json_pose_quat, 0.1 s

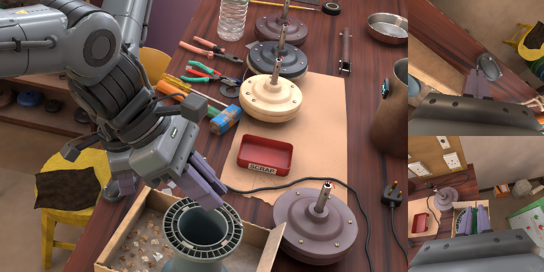R 594 -258 267, 71 -2 -71, -2 -100 0, 13. L 409 -81 38, 9 5 -100, -47 88 0, 4. Camera 642 -721 782, -11 74 -66, 97 23 9
{"right": {"position": [0.594, -0.258, 0.267], "rotation": [0.004, 0.924, -0.011, 0.383], "gripper": 0.013}, "left": {"position": [0.409, -0.081, 0.038], "rotation": [0.048, -0.243, 0.969, 0.014], "gripper": 0.004}}

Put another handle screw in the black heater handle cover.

{"right": {"position": [0.593, -0.258, 0.267], "gripper": 0.000}, "left": {"position": [0.408, -0.080, 0.035], "rotation": [-0.017, -0.244, 0.970, -0.008], "gripper": 0.000}}
